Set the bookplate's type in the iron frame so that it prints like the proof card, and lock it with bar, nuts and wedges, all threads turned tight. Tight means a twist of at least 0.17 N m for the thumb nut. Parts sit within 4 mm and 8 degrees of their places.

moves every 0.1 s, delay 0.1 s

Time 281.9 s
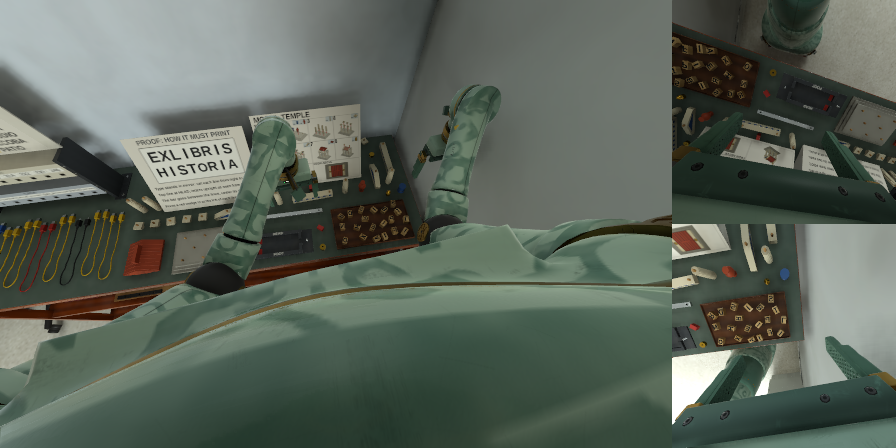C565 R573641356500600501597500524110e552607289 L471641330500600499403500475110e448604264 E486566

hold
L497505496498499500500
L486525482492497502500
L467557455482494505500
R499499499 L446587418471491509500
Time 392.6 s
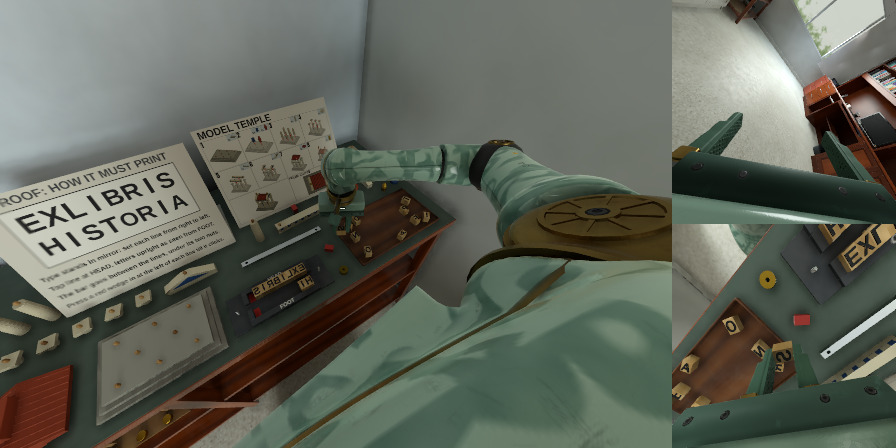C551 R502632348500600500401500488025e573569338 L442694152529524407434435462110e460619184 E462551

R480500474499456501500
R480499474500455501500
R480499474500455501500
R479499473500455500500
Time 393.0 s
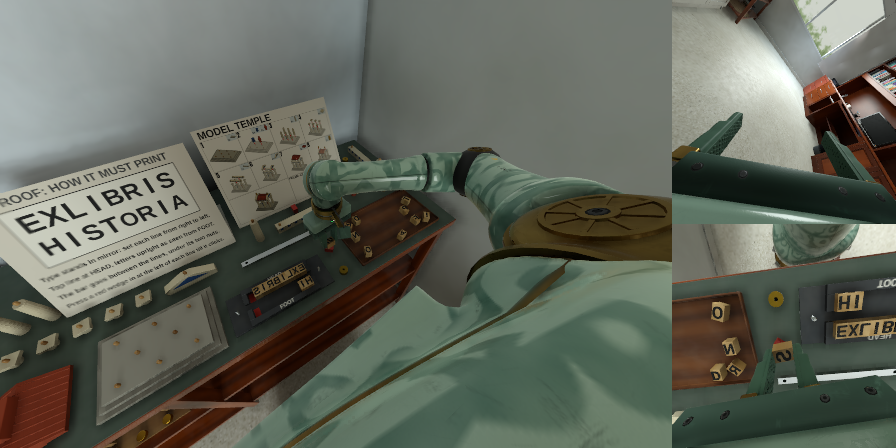C551 R493632338500600500428500431025e566573339 L442694152529524407434435462110e460619184 E462551

R479500472499455500500
R478500471499455500500
R477499471499456501500
R476499469500457501500
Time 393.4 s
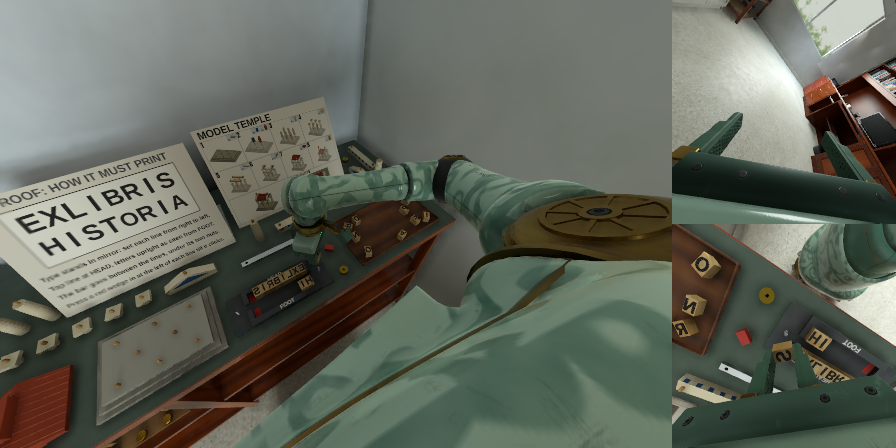C551 R484632326500600500485500401025e557577339 L442694152529524407434435462110e460619184 E462551

R475499468500458501500
R477502470500463501500
R481505474500470500500
R488510483499481500500
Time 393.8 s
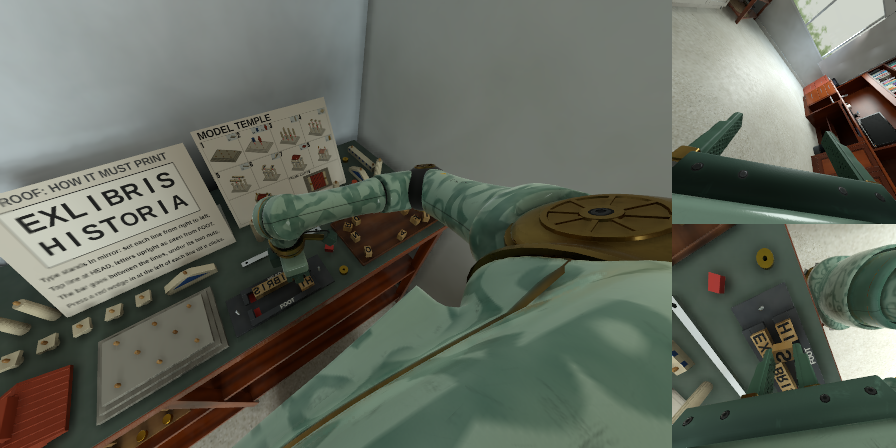C551 R475633313500600500540500409025e544581337 L442694152529524407434435462110e460619184 E462551

R495513493499490500500e495513491
R499509499
hold
R500500500
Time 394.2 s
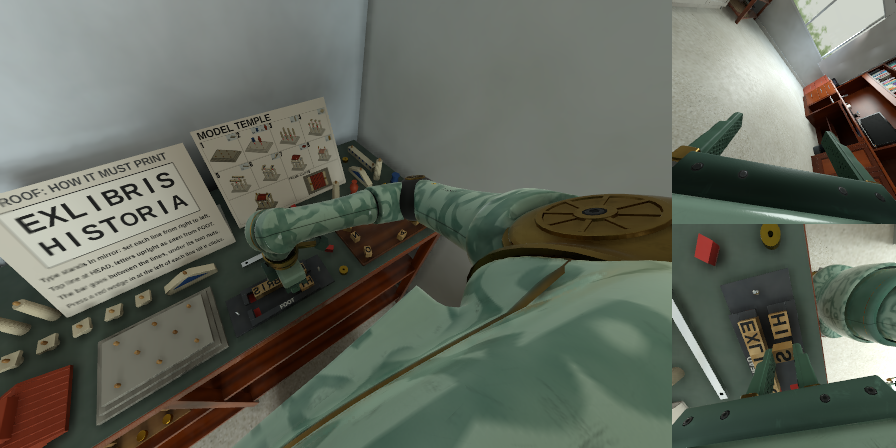C551 R472637310500600499553499415025e540586334 L442694152529524407434435462110e460619184 E462551

R500500499501500500500
hold
hold
R501506500
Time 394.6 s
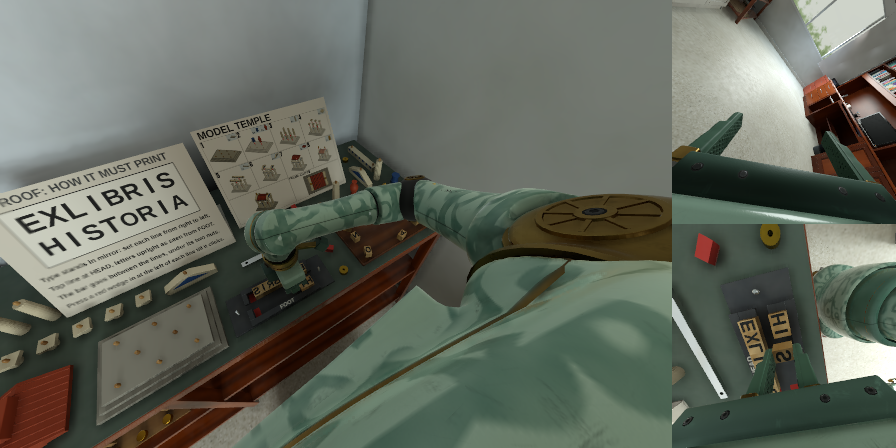C551 R472637310500600500553500415025e540586334 L442694152529524407434435462110e460619184 E462551

R501512500
R501515500
R500513500
R501510499
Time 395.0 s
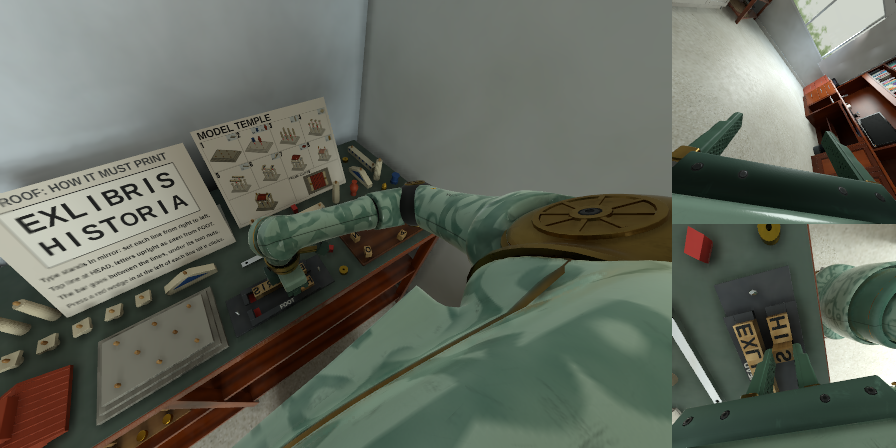C551 R473642310500600500553500415025e541588332 L442694152529524407434435462110e460619184 E462551

R502506499
R503503499
R503501499
hold
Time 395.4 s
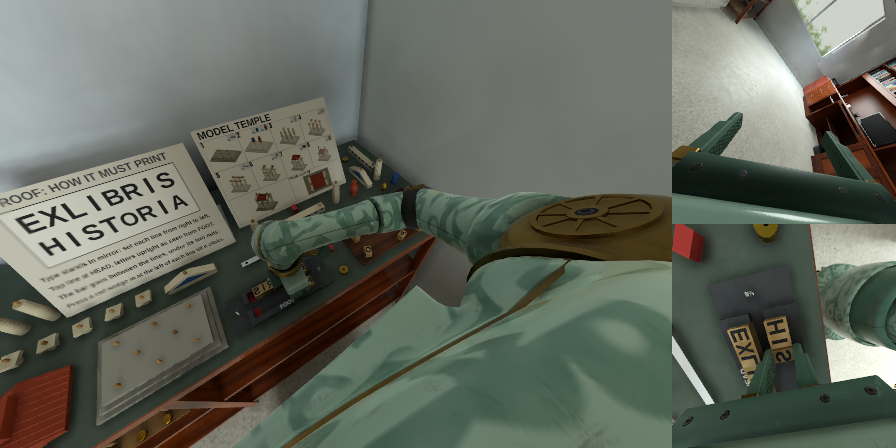C551 R473644310500600500553500415025e542590331 L442694152529524407434435462110e460619184 E462551

hold
R501500499499500500510
R501500499499500500507
hold
hold
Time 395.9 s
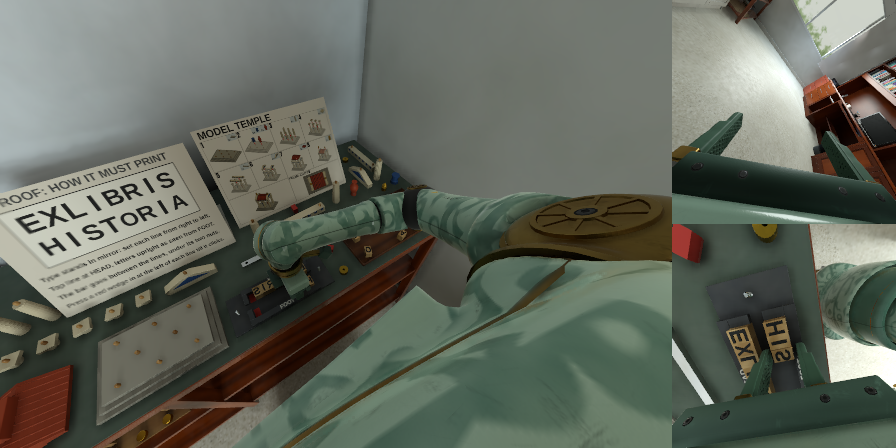C551 R473645310499600500553500415032e543590331 L442694152529524407434435462110e460619184 E462551

hold
hold
R501492500
R502484501500501500500
R509478509500508500500
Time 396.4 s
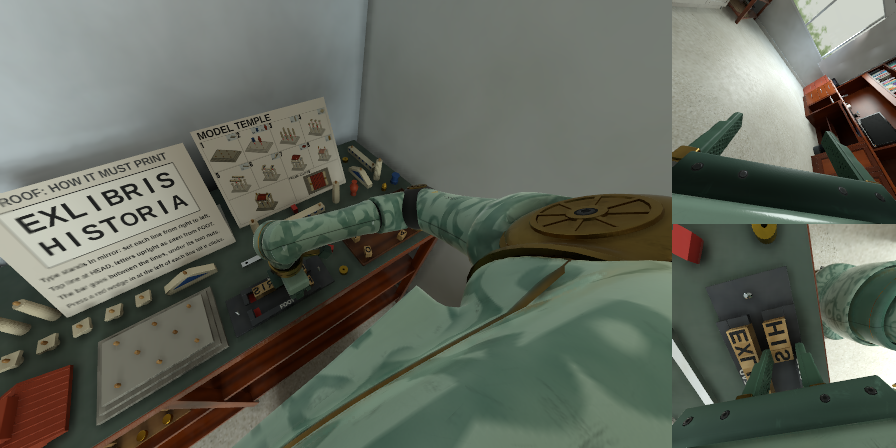C551 R474644310500600500553500415032e543589332 L442694152529524407434435462110e460619184 E462551

R518477518500516499500
R532485530500525499500
R542495539500533500500
R547500543500539500500
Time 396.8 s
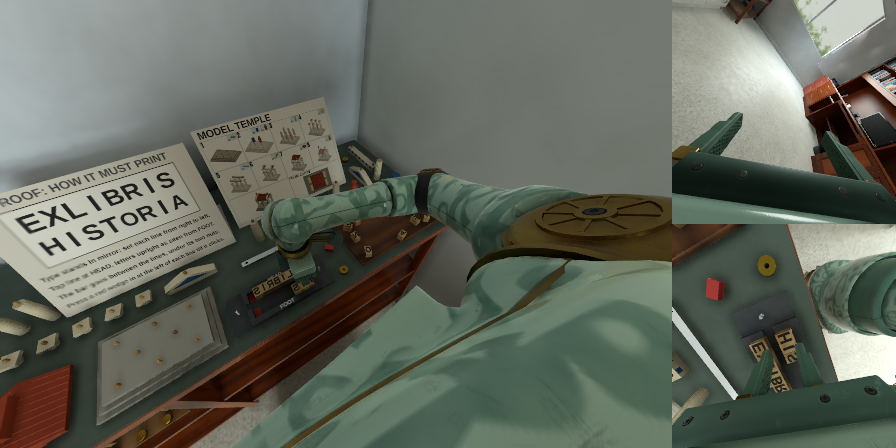C551 R481635317500600500533500406032e551582336 L442694152529524407434435462110e460619184 E462551

R548500544500542499500
R546500543500543499500
R545500542500544499500
R543501540501544499500
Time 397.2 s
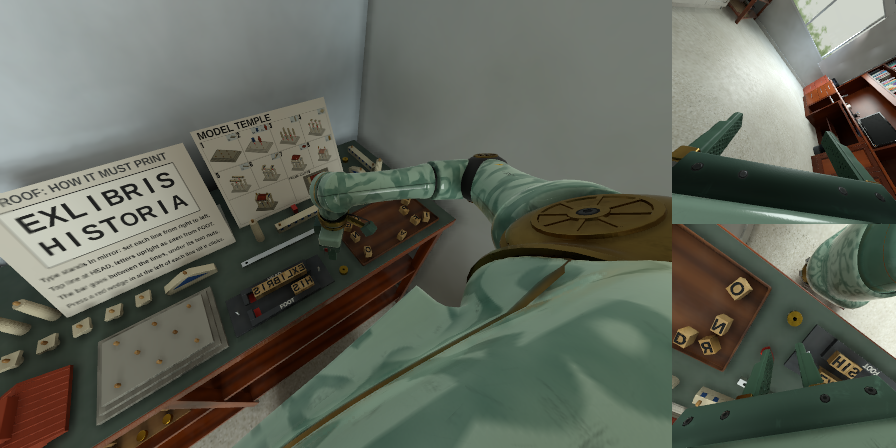C551 R500635336500600499475499403032e572574336 L442694152529524407434435462110e460619184 E462551

R542500539501544499500
R541500538501544499500
R542500539500544499500
R542500540500544500500
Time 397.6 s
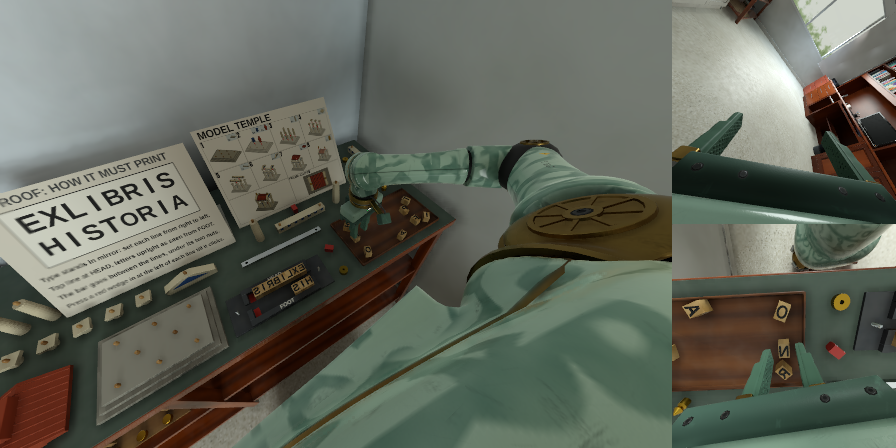C551 R518635352500600500422500438032e586566333 L442694152529524407434435462110e460619184 E462551

R543500541501544500500
R545500542501544499500
R546500543500543499500
R547500543500541499500
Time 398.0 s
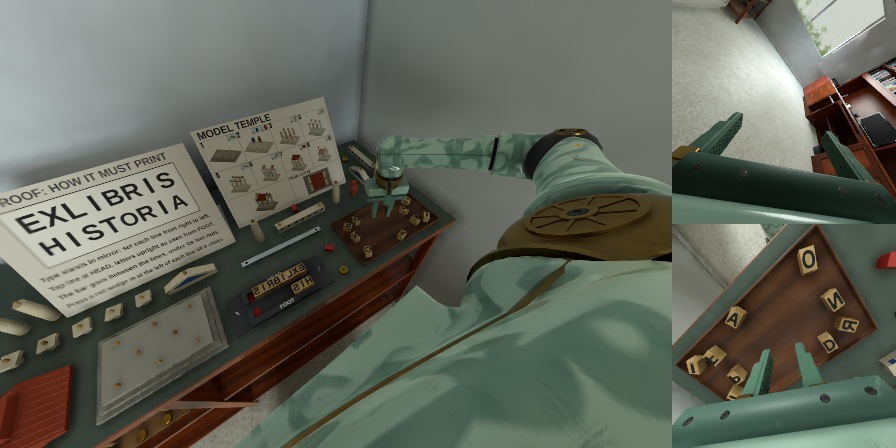C551 R536635369500600500400500497032e593560331 L442694152529524407434435462110e460619184 E462551

R546500542501537499500
R540499537501530499500
R531500530501522499500
R519505519501513499500
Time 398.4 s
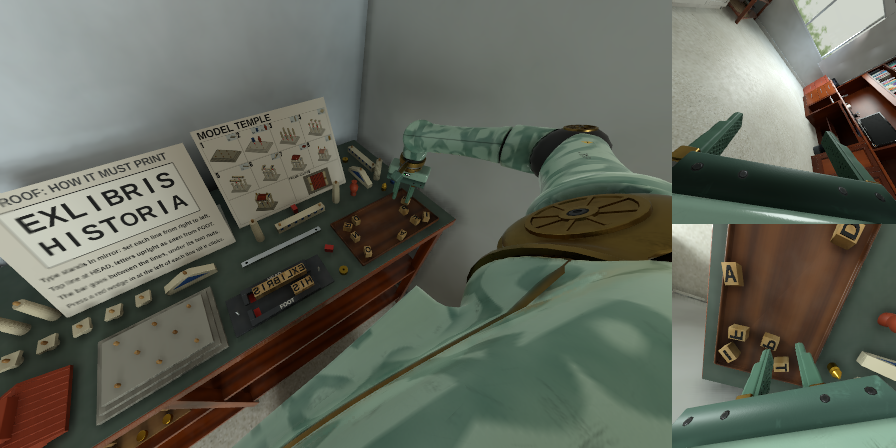C551 R555635387500600499413500549032e594558330 L442694152529524407434435462110e460619184 E462551

R509510510501507500500
R503508503
hold
hold
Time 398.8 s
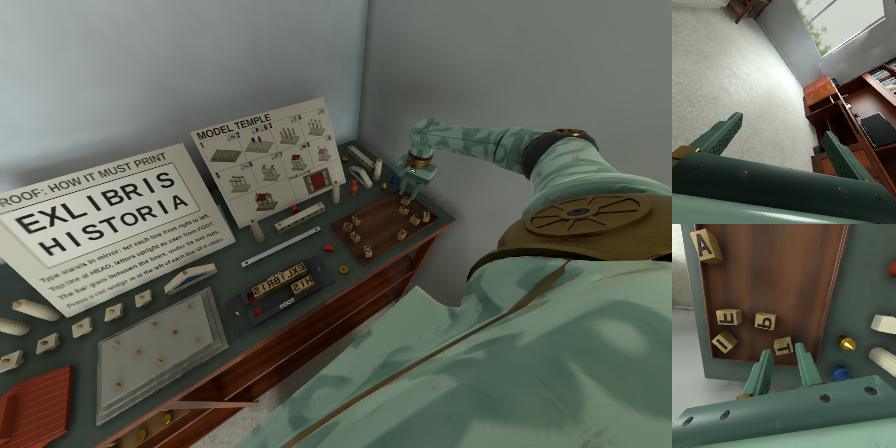C551 R560638392499600500421500561032e592560331 L442694152529524407434435462110e460619184 E462551

hold
R500504499
R501509499500499500500
R500512499
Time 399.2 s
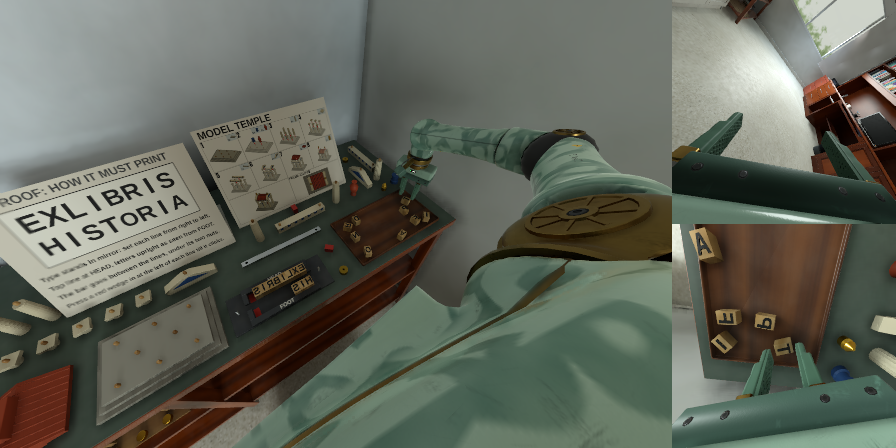C551 R560639392500600500420500560032e592561331 L442694152529524407434435462110e460619184 E462551

R500512499
R500510499
R500508500
hold
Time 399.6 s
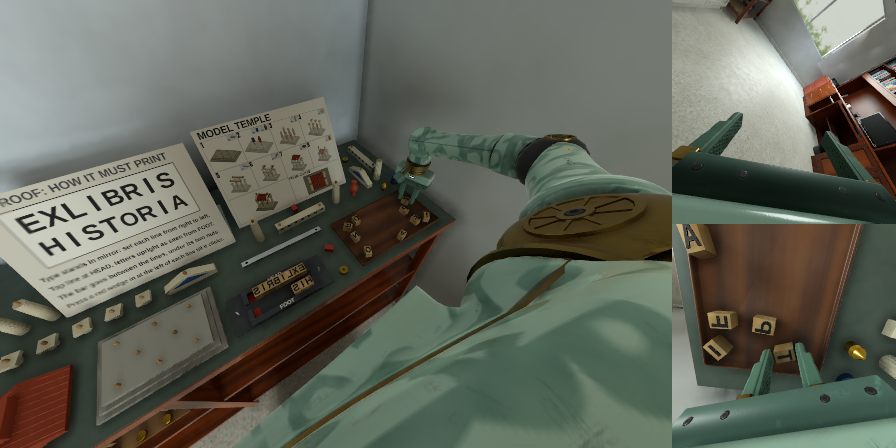C551 R560644392500600500420500560032e590563331 L442694152529524407434435462110e460619184 E462551

R500501500
hold
R500499500500500500484
hold
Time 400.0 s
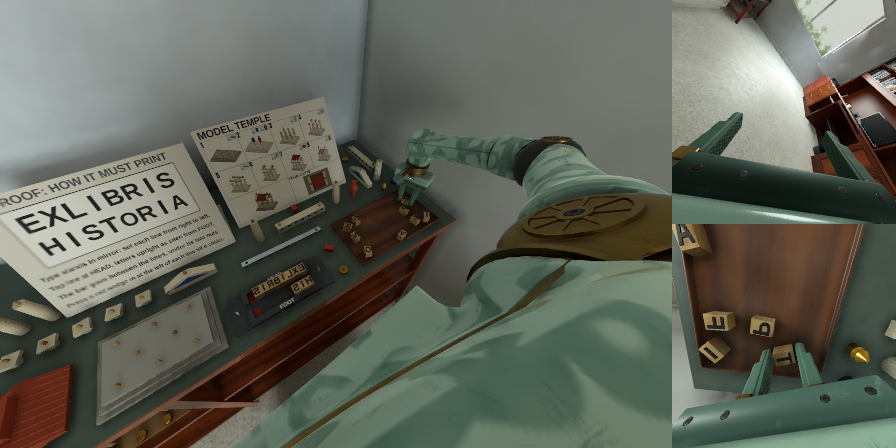C551 R560645392500600500420500560032e590564332 L442694152529524407434435462110e460619184 E462551

hold
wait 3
R500492500
R499483499
R494473494500501500500
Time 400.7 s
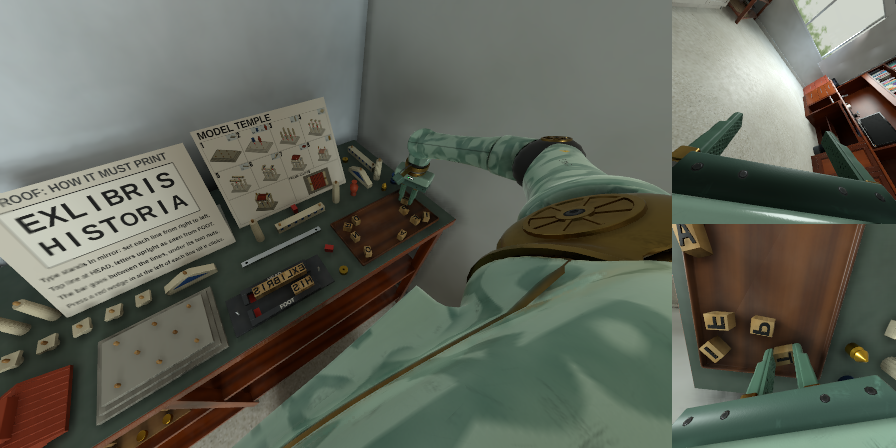C551 R560644392500600500420500560025e590563331 L442694152529524407434435462110e460619183 E462551

R486470486
R472477474499503499500
R459488463499504500500
R452496456500505500500
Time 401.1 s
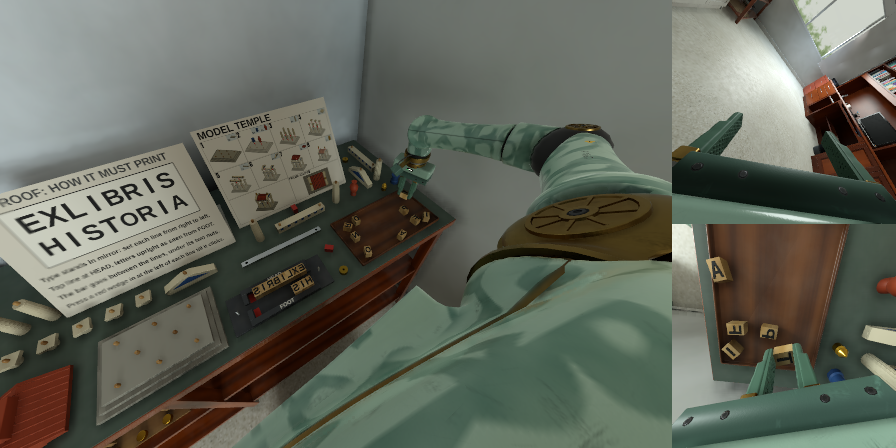C551 R554633387500600500421500561025e594558330 L442694152529524407434435462110e459619184 E462551

R451499454500506500500
R450500454499506500500
R449500454499506500500
R449500454499506500500
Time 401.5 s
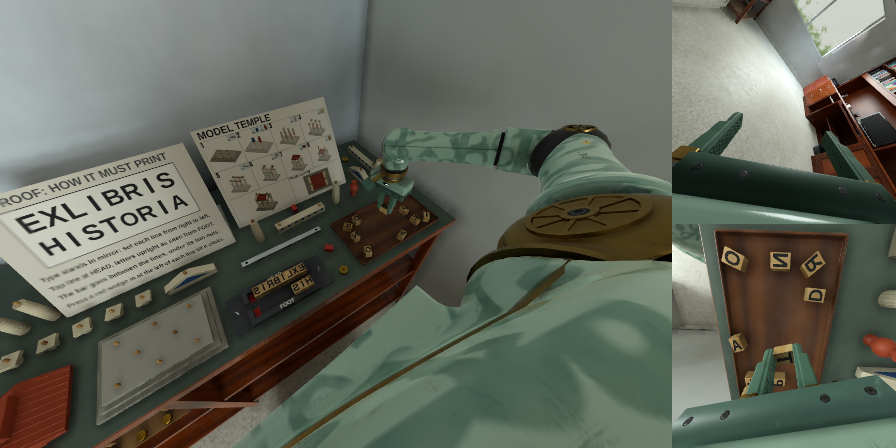C551 R534632368500600501426500568025e593559331 L442694152529524407434435462110e460619184 E462551

R450500454500507500500
R449500454500507501500
R450499455500507501500
R450499455500507500500
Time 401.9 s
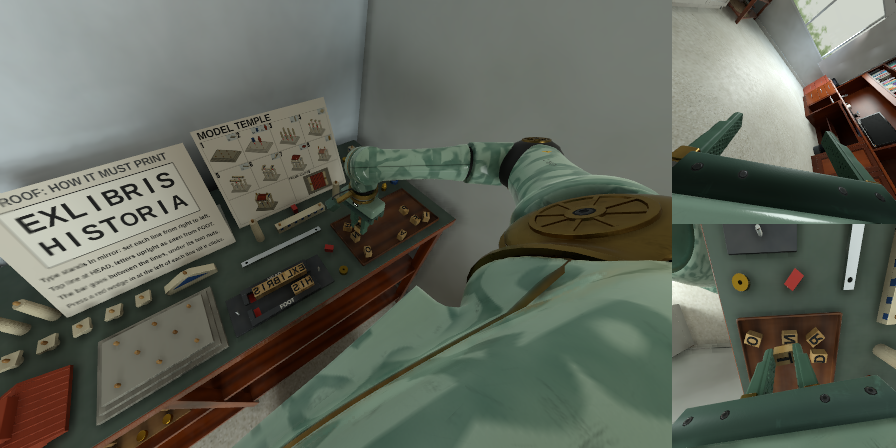C551 R513633349500600500433500574025e583567335 L442694152529524407434435462110e460619184 E462551

R450500454500507500500
R450499455500506500500
R450499454500506500500
R452499455499505500500
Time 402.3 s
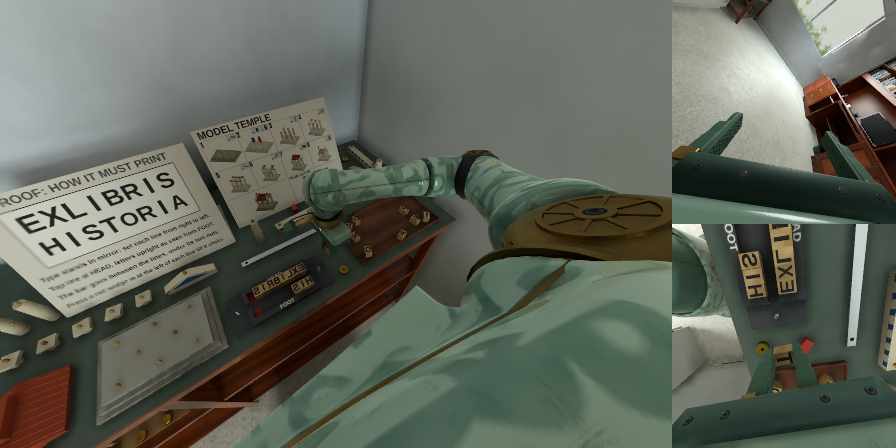C551 R492632330500600500440500580025e564575338 L442694152529524407434435462110e460619184 E462551

R454500458499505501500
R460502464500504501500
R469505471500503501500
R482510483
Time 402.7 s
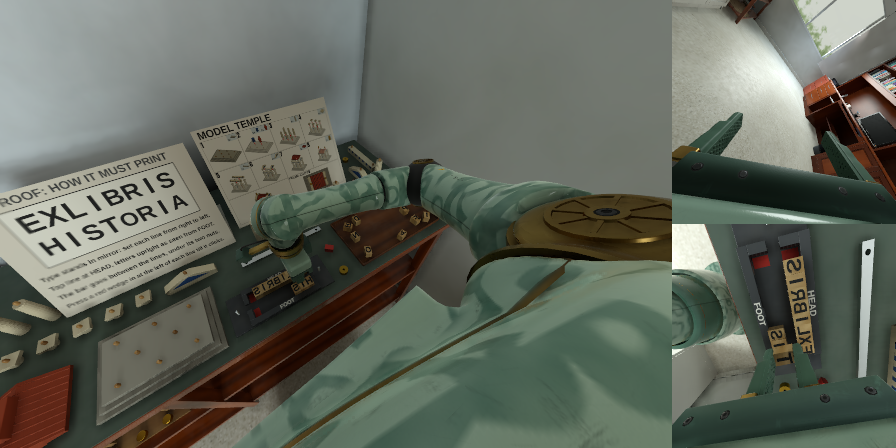C551 R473633313500600500446500584025e541580338 L442694152529524407434435462110e460619184 E462551

R493513492500501500500
R499509498
hold
hold
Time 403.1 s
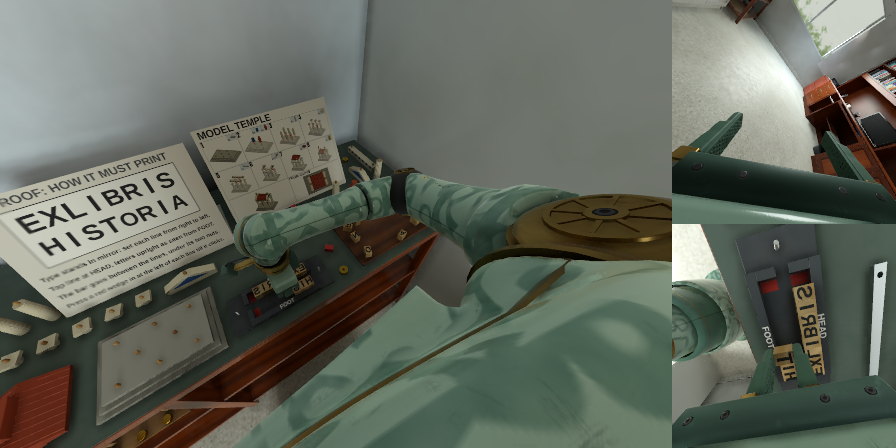C551 R469637308500600500447500585025e535583335 L442694152529524407434435462110e460619184 E462551

hold
hold
R500506500
R501512500
R501515500
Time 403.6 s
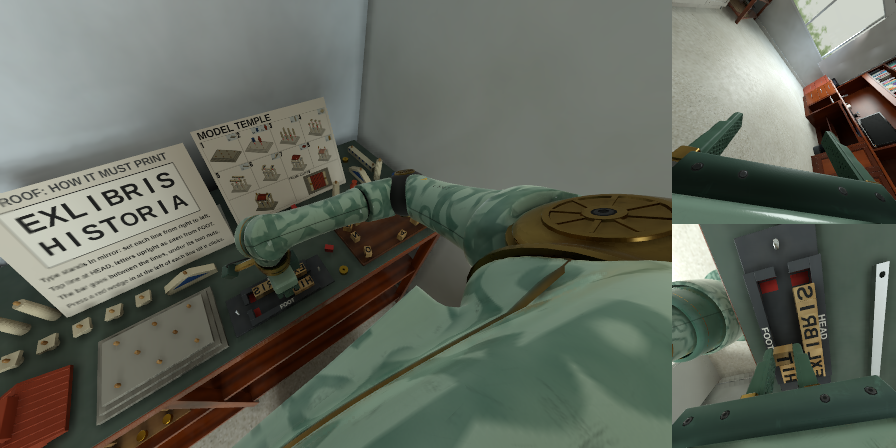C551 R469639308501600500447500585025e535583335 L442694152529524407434435462110e460619184 E462551

R501513500
R502510500
R502506499500501501500
R503503499
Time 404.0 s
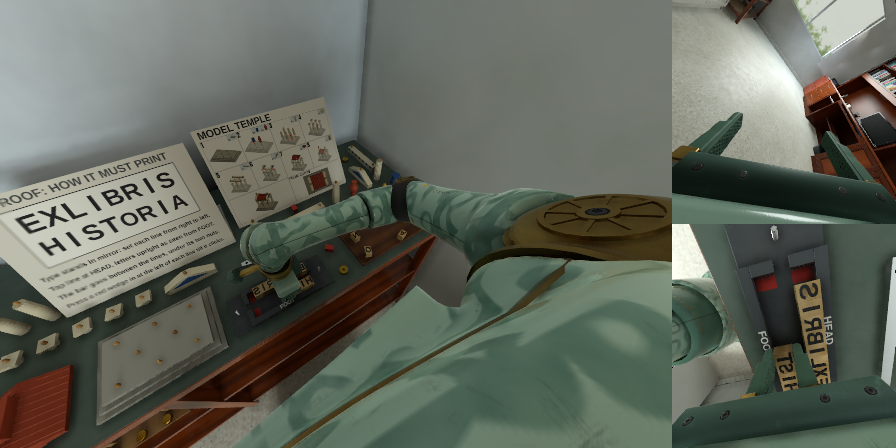C551 R469644308500600500447500585025e536586333 L442694152529524407434435462110e460619184 E462551

R502501499500500500500
hold
hold
R502500500500500500510
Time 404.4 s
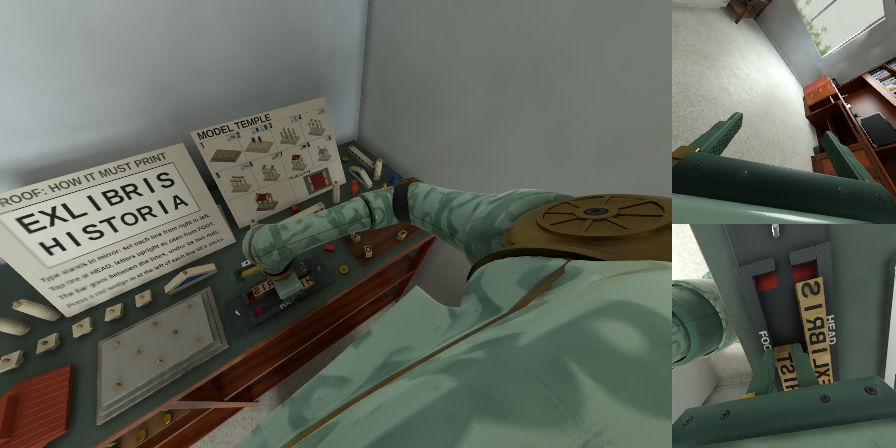C551 R470644308500600500448500585025e537587333 L442694152529524407434435462110e460619184 E462551

R502500500500500500507
hold
hold
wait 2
R500491500
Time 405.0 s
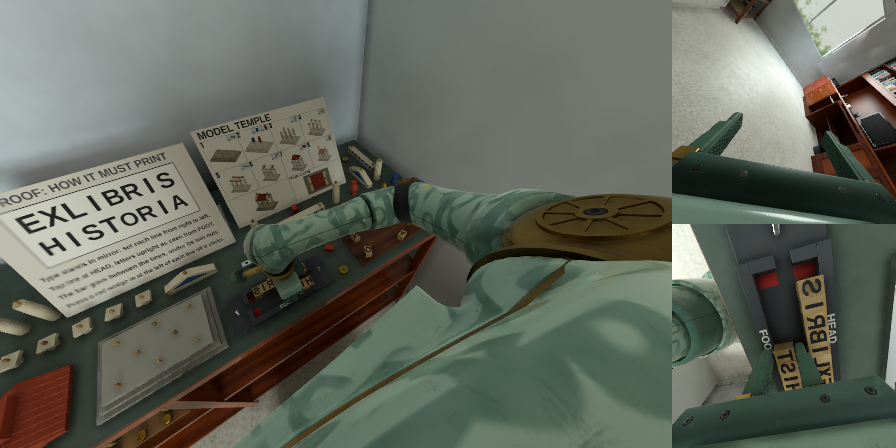C551 R470645308500600500448500585032e538587333 L442694152529524407434435462110e460619184 E462551

R502483501
R511478508500503500500
R524479517500505500500
R541486527500508500500
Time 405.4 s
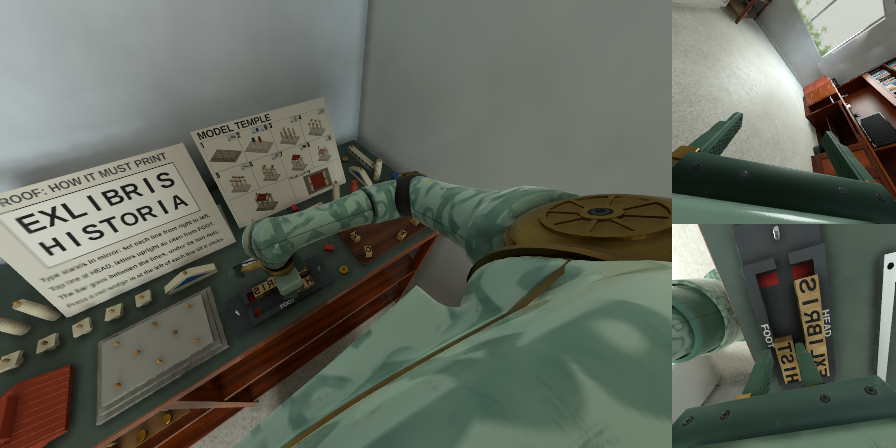C551 R472639309500600500449500586032e539583335 L442694152529524407434435462110e460619184 E462551

R553495533500510499500
R559500536500512499500e566485499
R560500536500513499500
R560500534499512500500
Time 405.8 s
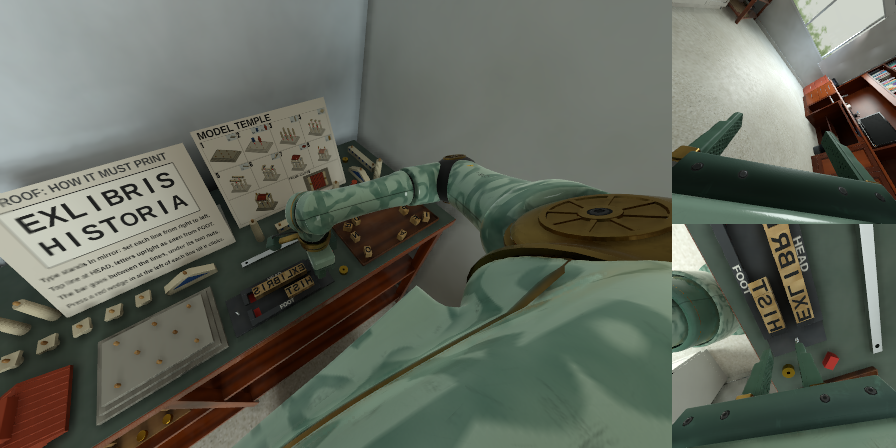C551 R491635322500600500461500592032e562577338 L442694152529524407434435462110e460619184 E462551

R559500532500511500500
R552500527500509499500
R543501521500507499500
R528505514500505499500
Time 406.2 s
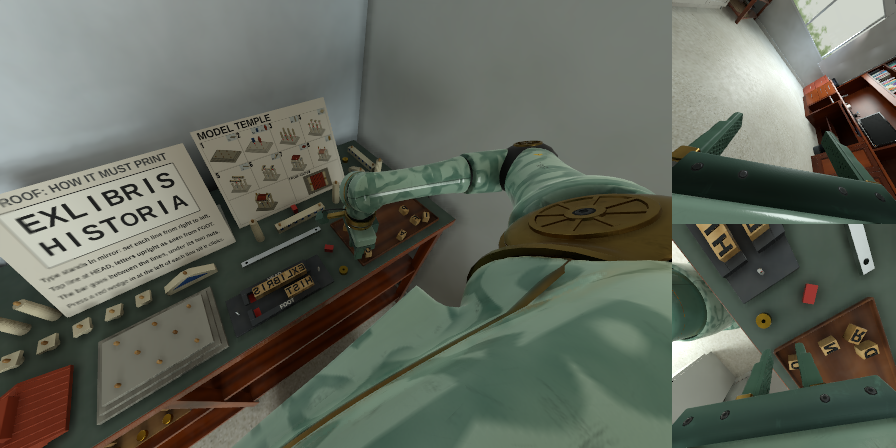C551 R515636335500600500476500597032e585566333 L442694152529524407434435462110e459619184 E462551

R515509508
R505507503500501500500
hold
R500500499
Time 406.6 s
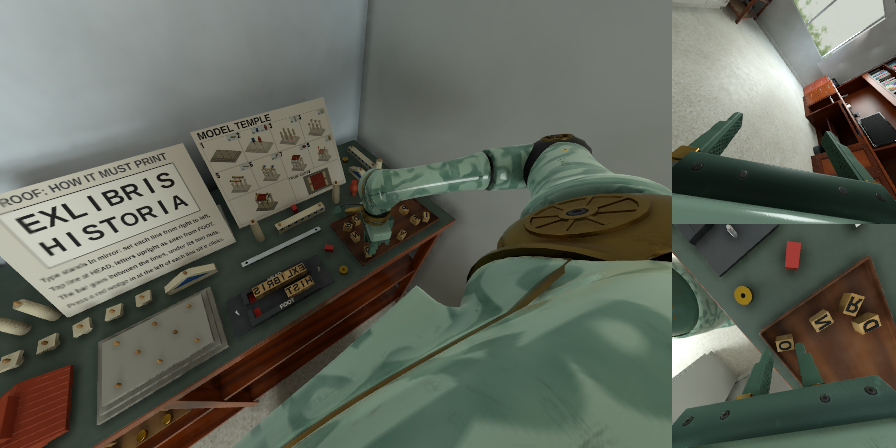C551 R523638339500600500481500598032e591562331 L442694152529524407434435462110e459619184 E462551

R500500499
R500501500
R498505501500501500500
R497510500500502500500
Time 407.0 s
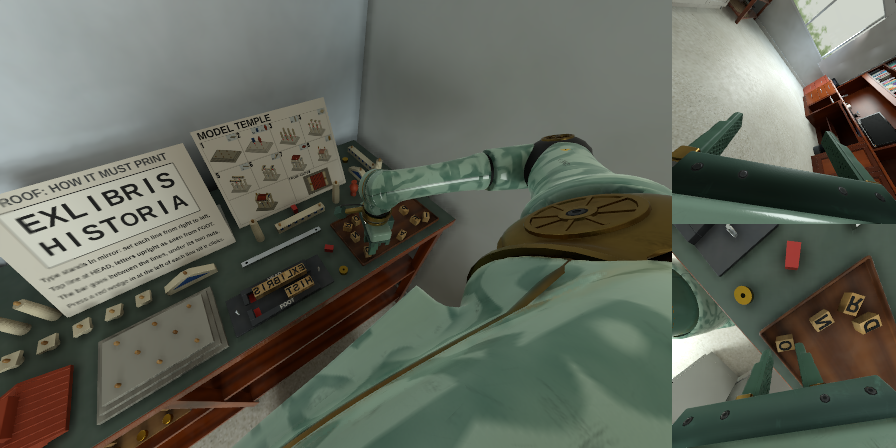C551 R523638339500600500481500598032e591563331 L442694152529524407434435462110e459619184 E462551

R498513500500502500500
R499513500
R500510500
R500507500
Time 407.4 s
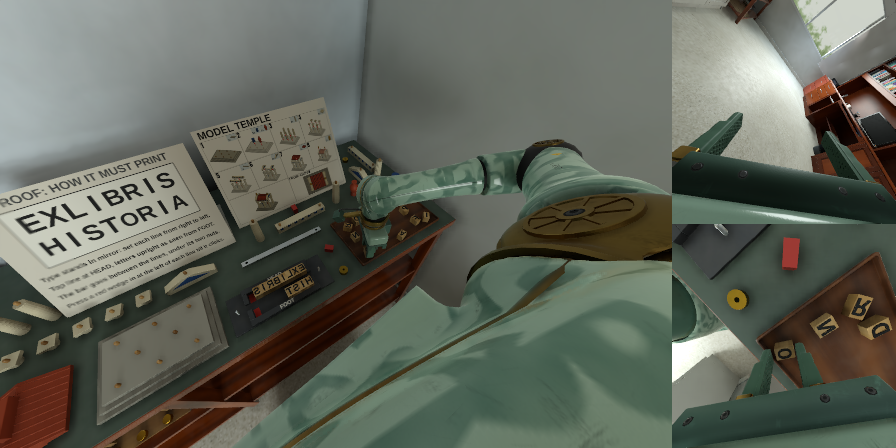C551 R522643340500600500483500599032e590565331 L442694152529524407434435462110e459619184 E462551

R500504499
hold
hold
R500499500500500500484
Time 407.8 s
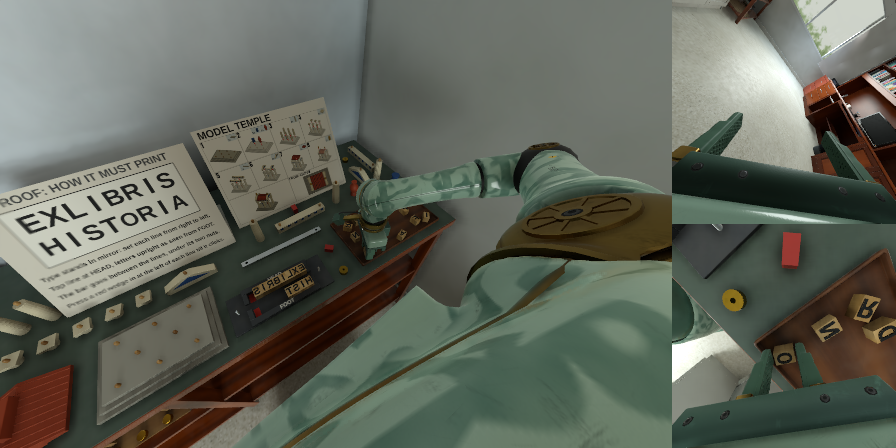C551 R522645340500600500483500599032e589566331 L442694152529524407434435462110e459619184 E462551

hold
hold
hold
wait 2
R500492500
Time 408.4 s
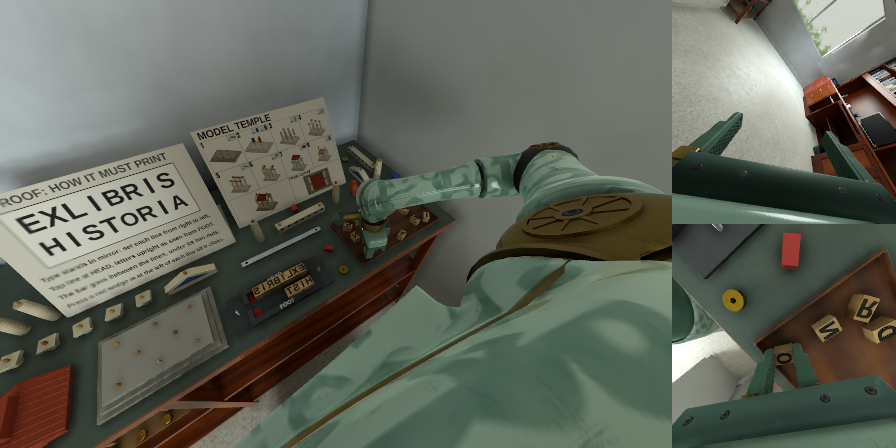C551 R522645340500600500483500599025e589566331 L442694152529524407434435462110e459619184 E462551

R499483499
R493474496500499500500
R484470492500497500500
R467477484500493500500
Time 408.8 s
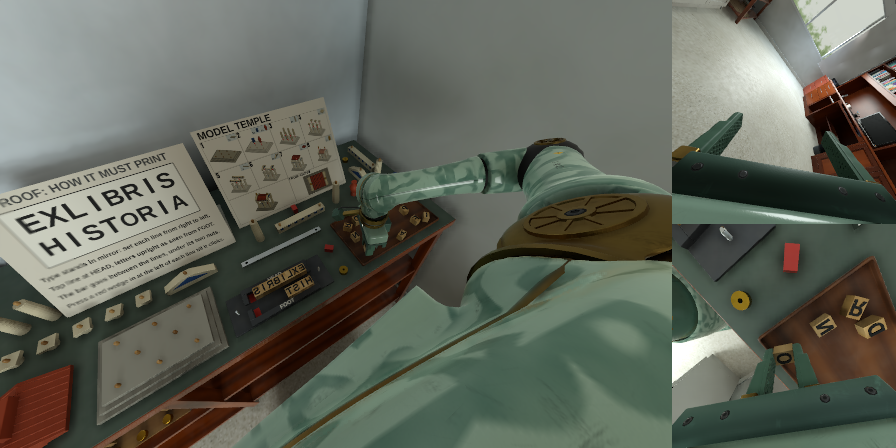C551 R521639339500600500482500598025e590564331 L442694152529524407434435462110e459619184 E462551

R452487476500491500500
R443495470500489500500
R442498468500489500500
R442500466500488500500
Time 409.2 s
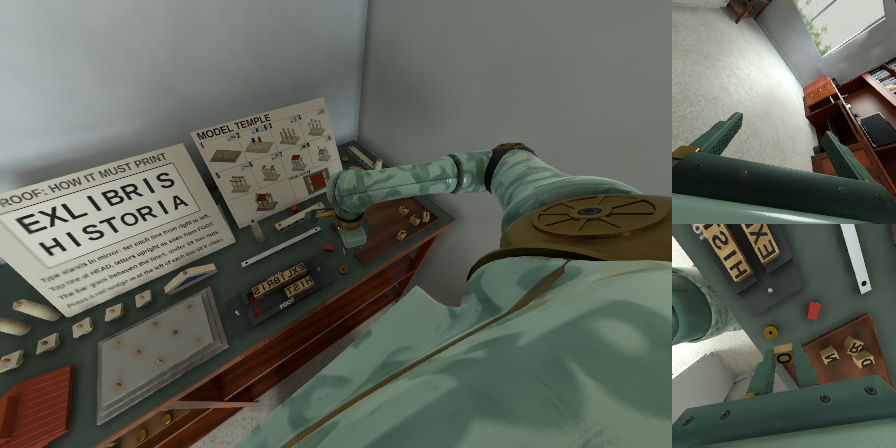C551 R504633330500600500471500596025e575571337 L442694152529524407434435462110e459619184 E462551

R443500465500488500500
R445499465500489501500
R448500467500490501500
R456502471500492501500
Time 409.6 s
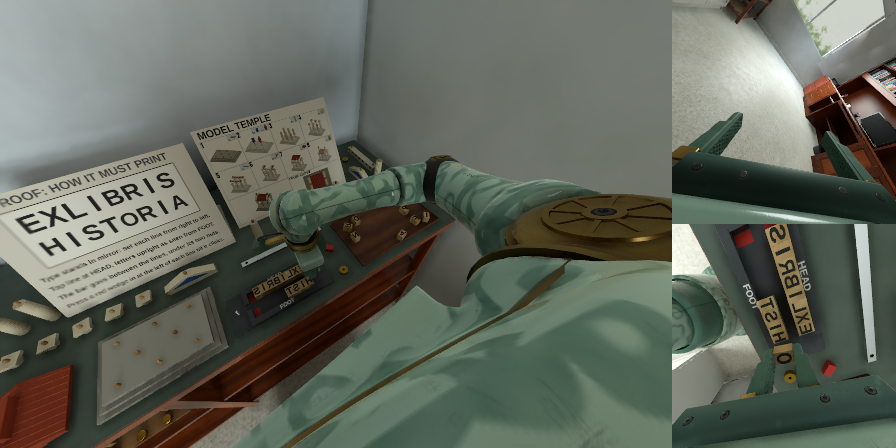C551 R480633316501600500456501590025e548578339 L442694152529524407434435462110e460619184 E462551

R466505477500494501500
R481510486
R492513494
R499509499500500500500
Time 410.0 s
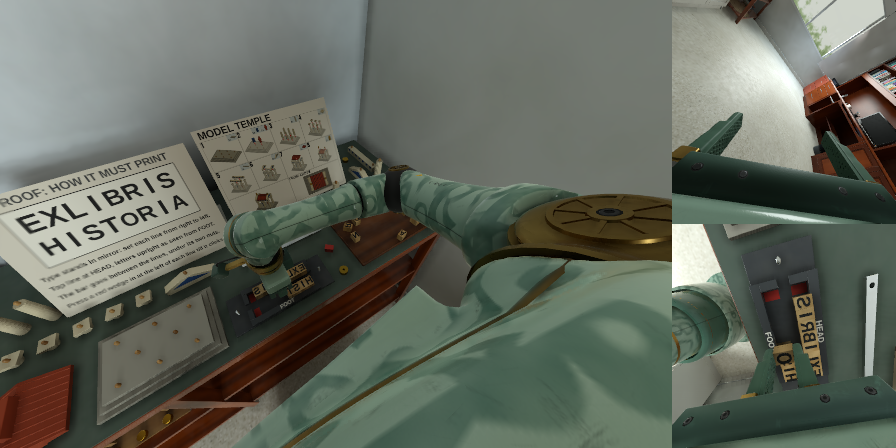C551 R465635306500600500448500585025e531582335 L442694152529524407434435462110e460619184 E462551

R501503500
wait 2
R500500500
hold
R500503500
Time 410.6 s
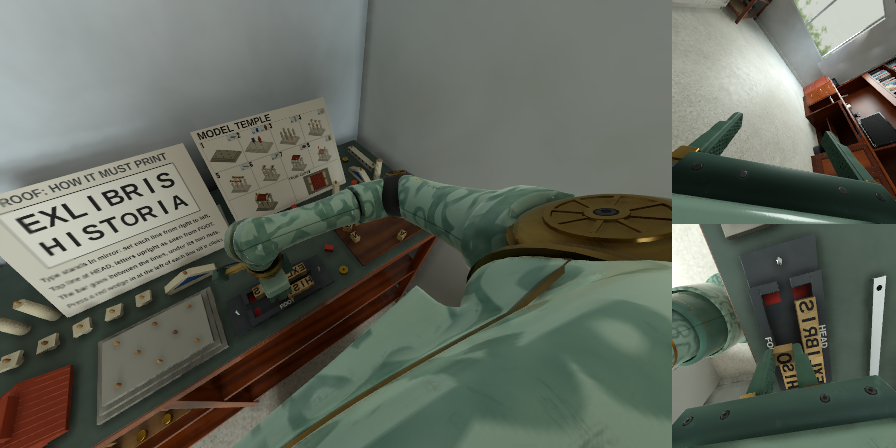C551 R465637306500600500448500585025e531583334 L442694152529524407434435462110e459619184 E462551

R500509499
R500513499
R501514499e504512494
R501512500
